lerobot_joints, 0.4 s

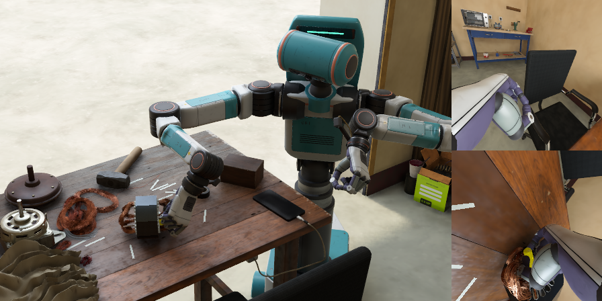R joints 104 58 -88 99 53 -95 -4, 601 -405 37, -18 -79 -58, 80 23 -56, 0, tips 18 37 104, 19 64 104, 7 32 71, -8 29 64, -17 31 56. L joints 111 50 -79 134 50 -84 135, 560 71 170, 40 -58 -71, -82 -57 1, 0, tips 17 -40 103, 20 -52 102, 7 -33 78, -8 -30 71, -17 -31 63. Torso joints 172. Camera 2107 49 1145, -86 -16 -49, -18 98 0
{"right_j1.pos": 103.7, "right_j2.pos": 57.9, "right_j3.pos": -88.3, "right_j4.pos": 99.4, "right_j5.pos": 53.0, "right_j6.pos": -95.4, "right_j7.pos": -3.9, "right_grip.pos": 0, "right_thumb_x.pos": 18.5, "right_thumb_y.pos": 36.8, "right_thumb_z.pos": 103.6, "right_index_x.pos": 18.9, "right_index_y.pos": 63.6, "right_index_z.pos": 104.2, "right_middle_x.pos": 6.9, "right_middle_y.pos": 32.4, "right_middle_z.pos": 70.6, "right_ring_x.pos": -7.8, "right_ring_y.pos": 28.8, "right_ring_z.pos": 64.4, "right_little_x.pos": -17.0, "right_little_y.pos": 30.6, "right_little_z.pos": 56.4, "left_j1.pos": 110.7, "left_j2.pos": 50.2, "left_j3.pos": -79.5, "left_j4.pos": 134.3, "left_j5.pos": 49.8, "left_j6.pos": -84.3, "left_j7.pos": 135.2, "left_grip.pos": 0, "left_thumb_x.pos": 17.2, "left_thumb_y.pos": -40.1, "left_thumb_z.pos": 103.3, "left_index_x.pos": 20.0, "left_index_y.pos": -51.8, "left_index_z.pos": 101.6, "left_middle_x.pos": 6.5, "left_middle_y.pos": -33.3, "left_middle_z.pos": 77.9, "left_ring_x.pos": -8.2, "left_ring_y.pos": -29.9, "left_ring_z.pos": 70.6, "left_little_x.pos": -17.2, "left_little_y.pos": -31.1, "left_little_z.pos": 62.7, "t1.pos": 171.6}

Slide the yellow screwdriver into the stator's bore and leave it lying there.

{"right_j1.pos": 103.3, "right_j2.pos": 58.0, "right_j3.pos": -88.3, "right_j4.pos": 99.3, "right_j5.pos": 52.8, "right_j6.pos": -94.9, "right_j7.pos": -3.8, "right_grip.pos": 16, "right_thumb_x.pos": 16.6, "right_thumb_y.pos": 22.4, "right_thumb_z.pos": 104.9, "right_index_x.pos": 16.5, "right_index_y.pos": 70.7, "right_index_z.pos": 105.3, "right_middle_x.pos": 5.9, "right_middle_y.pos": 35.1, "right_middle_z.pos": 83.3, "right_ring_x.pos": -8.0, "right_ring_y.pos": 29.4, "right_ring_z.pos": 75.3, "right_little_x.pos": -18.2, "right_little_y.pos": 31.6, "right_little_z.pos": 69.5, "left_j1.pos": 110.6, "left_j2.pos": 50.1, "left_j3.pos": -79.4, "left_j4.pos": 134.3, "left_j5.pos": 49.8, "left_j6.pos": -84.2, "left_j7.pos": 135.1, "left_grip.pos": 0, "left_thumb_x.pos": 17.6, "left_thumb_y.pos": -41.4, "left_thumb_z.pos": 102.6, "left_index_x.pos": 20.2, "left_index_y.pos": -51.4, "left_index_z.pos": 101.4, "left_middle_x.pos": 6.5, "left_middle_y.pos": -33.4, "left_middle_z.pos": 78.2, "left_ring_x.pos": -8.9, "left_ring_y.pos": -29.8, "left_ring_z.pos": 69.7, "left_little_x.pos": -16.6, "left_little_y.pos": -30.7, "left_little_z.pos": 63.3, "t1.pos": 171.6}
